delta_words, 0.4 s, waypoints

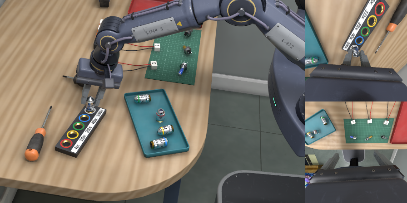R 173 718 1227, 0 100 0, 6 0 100, 110. L -104 890 1003, -24 97 4, -96 -24 -12, 25. Camera 944, 4 66 75, 100 -7 0

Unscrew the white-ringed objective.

R right 0 tipaway 0 L down 1 tipaway 10 ccw 40 tipright 1 open 15
